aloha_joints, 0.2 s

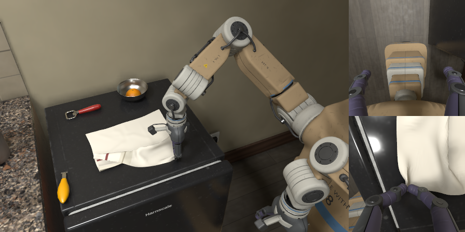R joints -26 137 26 106 -63 33 -117, 379 -412 25, 0 1 -100, -26 -97 -1, 0, tips 0 -7 147, 0 9 147. L joints 135 -12 -92 93 -77 38 -71, 284 -21 71, 0 0 -100, 0 -100 0, 126, tips 0 75 146, 0 -74 147. Torso joints 342. Camera 653 196 775, -30 -69 -66, -92 40 0
[2.349, -0.203, -1.599, 1.625, -1.335, 0.665, -1.242, 1.00, 0.000, 0.075, 0.146, 0.000, -0.074, 0.147, -0.460, 2.394, 0.456, 1.854, -1.098, 0.578, -2.036, 0.00, 0.000, -0.007, 0.147, 0.000, 0.009, 0.147, 0.342]

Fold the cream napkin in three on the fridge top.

[2.349, -0.200, -1.597, 1.629, -1.336, 0.663, -1.240, 1.00, 0.000, 0.075, 0.146, 0.000, -0.074, 0.147, -0.389, 2.420, 0.402, 1.788, -1.145, 0.659, -2.186, 0.00, 0.000, 0.001, 0.143, 0.000, -0.003, 0.142, 0.342]
